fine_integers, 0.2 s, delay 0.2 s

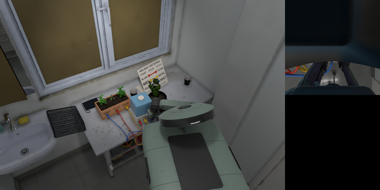R 645 48 53, 21 7 -98, 30 -95 0, 25. Base. Camera -438 283 1404, 71 -11 -70, -15 -99 0
64522,4773,5300,-30503,-4681,-3329,2452,0,0,0

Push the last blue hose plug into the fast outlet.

64513,4727,5254,-30502,-4668,-3328,0,6,1,1
